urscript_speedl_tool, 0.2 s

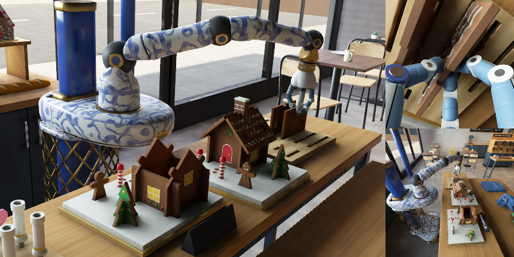R 403 462 1571, -5 100 5, 75 7 -65, 12, tips 0 -16 147, 13 8 147, -9 6 147. Base. Camera 573, 2 33 94, 100 -6 0

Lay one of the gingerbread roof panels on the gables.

speedl(in_tool([-0.003, -0.002, -0.008, 0.00, 0.00, 0.00]), a=5)
rq_move(255)
set_thumb([0.000, 0.026, -0.015])
set_index([-0.036, -0.025, -0.021])
set_middle([0.034, -0.020, -0.020])
set_base([0.000, 0.000, 0.00])
